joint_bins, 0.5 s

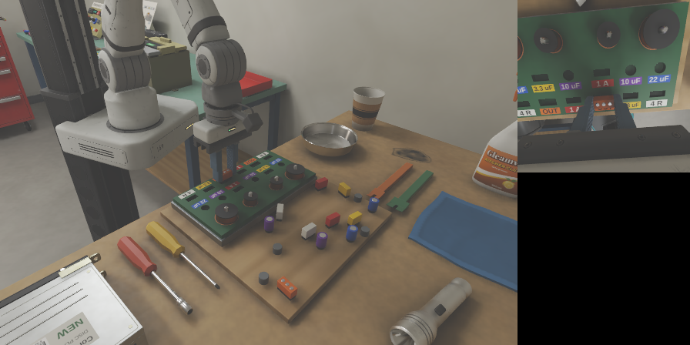R joints 26 21 117 0 42 -5, 466 -202 59, 0 0 -100, -36 -93 0, 29. Torso joints 500. Camera 743 -713 443, -30 77 -55, 92 38 2

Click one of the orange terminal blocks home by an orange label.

128 136 129 128 120 128 1 128
